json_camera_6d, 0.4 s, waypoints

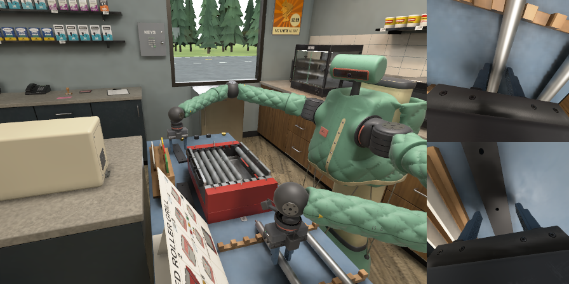R -206 38 1368, 0 92 39, 94 -13 31, 70. L 198 338 680, -1 92 40, 96 -10 26, 33. Base. Camera 613, 0 -92 -40
{"right": {"position": [-0.206, 0.038, 1.368], "rotation": [-0.341, -0.370, 0.864, 0.940, -0.132, 0.314], "gripper": 0.070}, "left": {"position": [0.198, 0.338, 0.680], "rotation": [-0.276, -0.386, 0.880, 0.961, -0.105, 0.255], "gripper": 0.033}, "base": [0.000, 0.000, 0.000]}

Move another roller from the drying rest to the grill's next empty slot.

{"right": {"position": [-0.206, 0.038, 1.368], "rotation": [-0.340, -0.370, 0.865, 0.940, -0.132, 0.314], "gripper": 0.070}, "left": {"position": [0.198, 0.337, 0.680], "rotation": [-0.276, -0.383, 0.882, 0.961, -0.108, 0.254], "gripper": 0.000}, "base": [0.000, 0.000, 0.000]}
